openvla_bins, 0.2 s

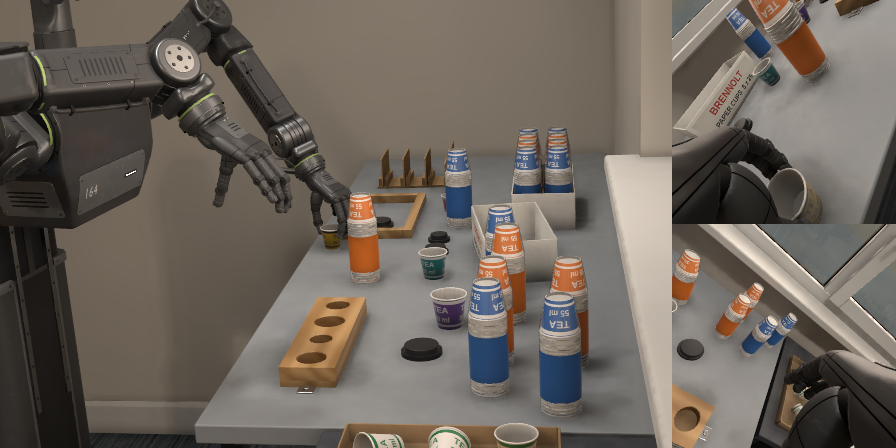R -112 -30 1486, 7 96 28, 93 4 -36, 81, tips 13 -10 103, 18 89 104, 3 90 105, -11 90 102, -24 88 86. L -9 13 2172, 7 96 28, -79 -12 60, 36, tips 13 -15 104, 20 -64 105, 5 -63 105, -8 -34 55, -18 -33 50. Base. Camera 653, -7 -96 -28

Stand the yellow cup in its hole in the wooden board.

128 128 128 128 128 128 255 128 128 128 128 128 128 128 128 128 128 128 128 128 128 128 128 127 128 128 128 128 105 128 127 128 128 128 128 128 128 128 128 128 128 128 128 127 128 128 128
